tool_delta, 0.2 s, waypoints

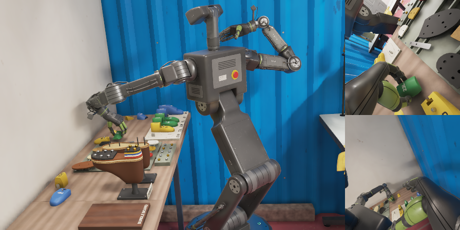R 286 208 2118, -66 40 -63, -71 -8 69, 96, tips 15 -12 123, 21 106 124, 4 106 125, -13 107 122, -28 104 102. L -364 668 1972, 7 97 25, -96 0 27, 35, tips 15 -20 124, 24 -71 125, 6 -69 125, -10 -41 58, -21 -40 53. Base. Camera 694, -3 29 96, 100 9 0

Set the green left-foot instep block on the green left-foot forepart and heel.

R500500500500500500500t500500500 L483492476498500493485t501484497i499509498m499507498r499499499l500499499 B500500500
